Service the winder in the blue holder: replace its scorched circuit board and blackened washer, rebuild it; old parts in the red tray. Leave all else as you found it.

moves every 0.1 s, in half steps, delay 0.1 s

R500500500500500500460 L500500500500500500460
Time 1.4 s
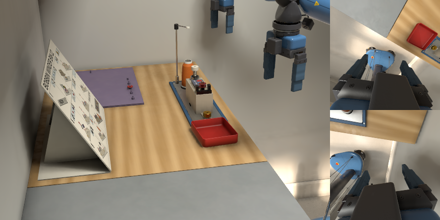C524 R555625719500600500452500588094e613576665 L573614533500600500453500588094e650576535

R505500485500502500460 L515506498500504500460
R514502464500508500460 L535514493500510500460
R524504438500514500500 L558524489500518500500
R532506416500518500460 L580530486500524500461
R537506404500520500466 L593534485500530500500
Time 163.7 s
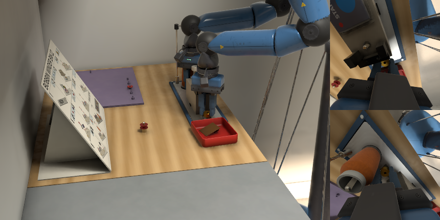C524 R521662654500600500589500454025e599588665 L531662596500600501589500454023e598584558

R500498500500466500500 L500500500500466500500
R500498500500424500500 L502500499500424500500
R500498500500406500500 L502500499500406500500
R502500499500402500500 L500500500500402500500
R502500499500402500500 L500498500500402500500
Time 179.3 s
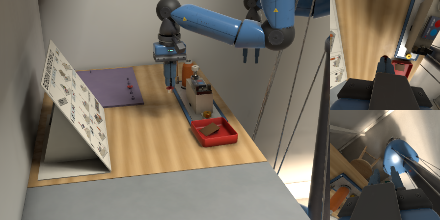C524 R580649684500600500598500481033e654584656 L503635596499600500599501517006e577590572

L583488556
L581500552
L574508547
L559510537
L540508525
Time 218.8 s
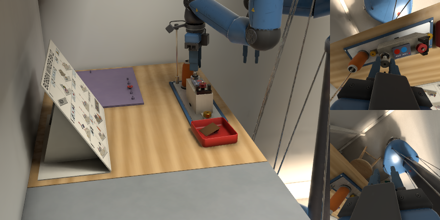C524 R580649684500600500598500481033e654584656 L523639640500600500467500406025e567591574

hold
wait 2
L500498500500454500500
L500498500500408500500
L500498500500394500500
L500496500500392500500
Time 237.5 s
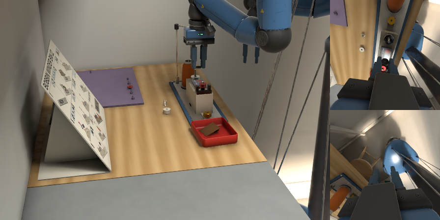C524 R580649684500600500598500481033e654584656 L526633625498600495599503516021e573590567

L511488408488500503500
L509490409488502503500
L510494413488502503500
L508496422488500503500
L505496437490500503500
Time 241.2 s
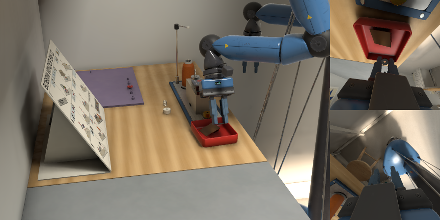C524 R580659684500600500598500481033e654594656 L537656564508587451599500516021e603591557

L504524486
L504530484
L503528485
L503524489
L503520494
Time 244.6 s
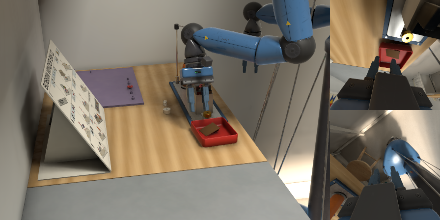C524 R580659684500600500598500481033e654594656 L521652580506592460599501516033e587598564

L424492579516500504500
L427492582515500503500
L430494582514500501500
L432494586514500501500
L435496591514500504500
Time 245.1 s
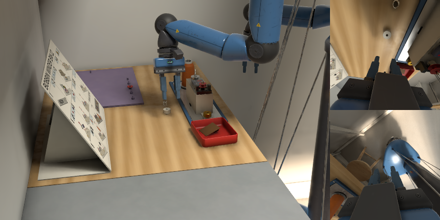C524 R580659684500600500598500481033e654594656 L500650602504596473599500517033e565601576

L441498593514500504500
L443500593514500501500
L444500595513500502500
L447502596513500502500
L451506598513500502500
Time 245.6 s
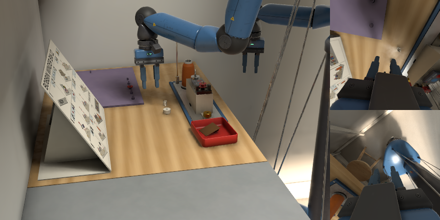C524 R580659684500600500598500481033e654594656 L483650628502599485599500517033e546597590

L452508597511500503500
L453508599511500503500
L455508598513500502500
L460506586511500503500
L466506569509500504500
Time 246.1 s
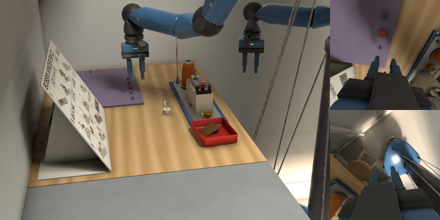C524 R580659684500600500598500481033e654594656 L470652655501600495599499517033e530587607

L477514548
L488522528504502500500
L494516510
hold
L500500500501500502500
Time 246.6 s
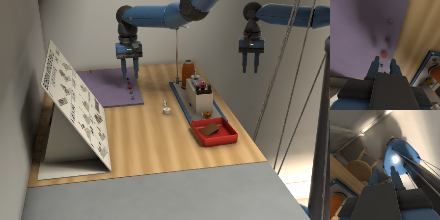C524 R580659684500600500598500481033e654594656 L464656667501600500599499516033e522578615

L500500500
L500502500
L498514501
L496526500
L496530500
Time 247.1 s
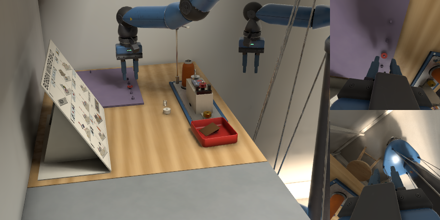C524 R580659684500600500598500481033e654594656 L464657667500600500599500516033e521578616

L498528501
L500524500
L500520500
L500510500
hold
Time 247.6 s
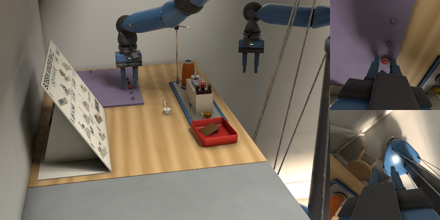C524 R580659684500600500598500481033e654594656 L463664667500600500599500516033e518573619

L500500500
L500500500500500500496
hold
L500498500500500500496
L500498500500500500496
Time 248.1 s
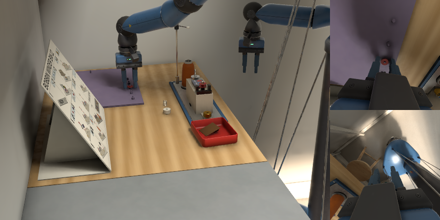C524 R580659684500600500598500481033e654594656 L463665667500600500599500516029e517573619

hold
L500500500500500500496
hold
L500500500500500500496
hold
L500500500500500500496
L500500500500500500505
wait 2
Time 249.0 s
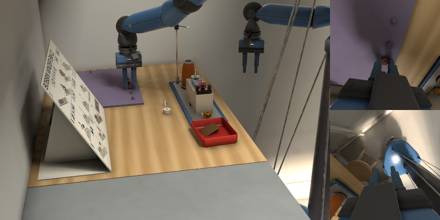C524 R580659684500600500598500481033e654594656 L463665667500600500599500516021e517572619

R500494500 L500494500e503500498
R500482500e499482498 L500482500e503486498
R500466500e499466498 L500466500e502468499
R502458499e500458500 L502458499e502460499
R502462499e500458500 L502462499e500458500
R502474499e500470500 L502474499e498468501
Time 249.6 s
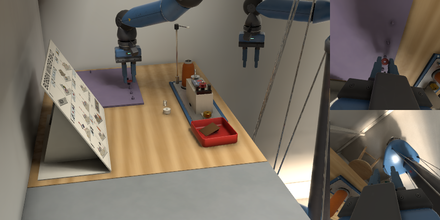C524 R580652684500600500598500481033e654588656 L463658667500600500599500516021e518567619

L500488500e500486500
R498498501 Le502500499
hold
hold
hold
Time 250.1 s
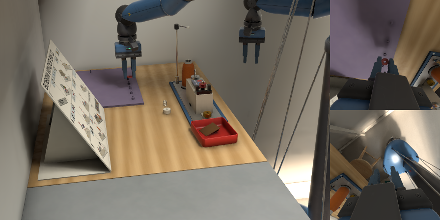C524 R580649684500600500598500481033e654584656 L463655667500600500599500516021e518563619

L517490490
L536480479
L551474468
L559468463502500499500
L568464458
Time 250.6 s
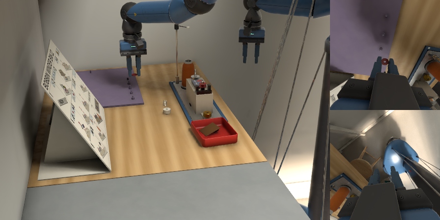C524 R580649684500600500598500481033e654584656 L469651663500600500599500516021e527574611

L575462454
L579460454
L579460454500500496500
L580462455
L584466458
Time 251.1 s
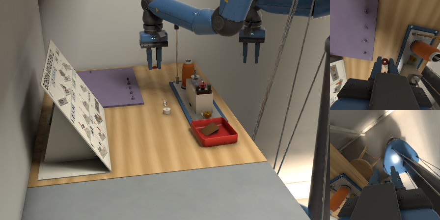C524 R580649684500600500598500481033e654584656 L489640651501600502599499516021e546587595

L587474463
L588482467
L584492474498500501500
L577500481
L564506486498500501500
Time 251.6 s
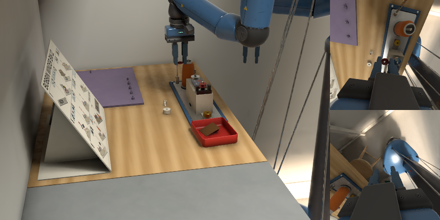C524 R580649684500600500598500481033e654584656 L512634642500600501599499516021e562591581

L548508491
L529506495
L511504498
hold
hold
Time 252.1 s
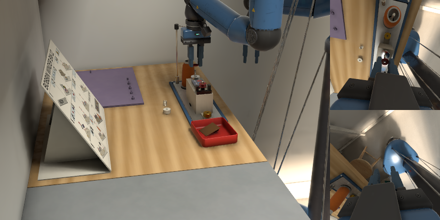C524 R580649684500600500598500481033e654584656 L524636640500600501599500516021e568591574

L500508500
L502514499
L502514499
L501510497
L499508498
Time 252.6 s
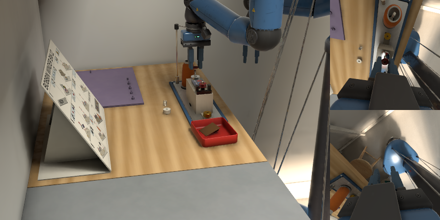C524 R580649684500600500598500481033e654584656 L524638640500600500599500516021e568591574

L500508500
hold
hold
hold
L500508500
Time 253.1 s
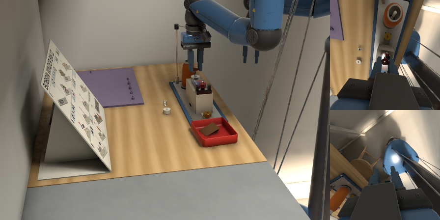C524 R580649684500600500598500481033e654584656 L524640640500600501599500516021e568591574

L500516500
L500518500
L500518500
L500516500
L500512500
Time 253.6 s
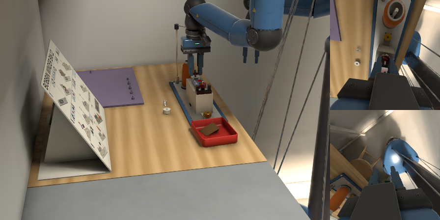C524 R580649684500600500598500481033e654584656 L524644640500600500599500516021e568591573

L500508500
L500506500
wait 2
L500500500500500500490
L500498500500500500510
L500498500500500500508
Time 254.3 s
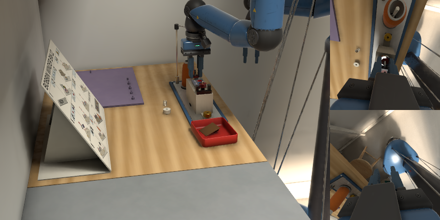C524 R580649684500600500598500481033e654584656 L524646640500600501599500516021e568591573

L500498500
hold
hold
hold
hold
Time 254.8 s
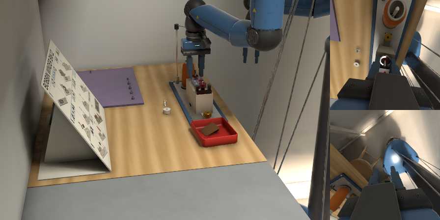C524 R580649684500600500598500481033e654584656 L524645640500600501599500516029e568591573

hold
L500476500
L500454500
L497450499
L495456499
L482474497
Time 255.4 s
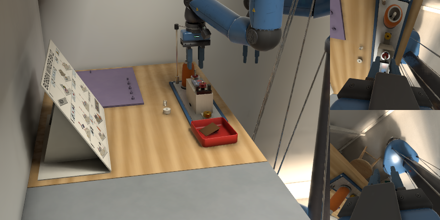C524 R580649684500600500598500481033e654584656 L523636640500600501599500516029e568591574

L465494492
L443510485
L428524480500498500500
L428546475
L434566474
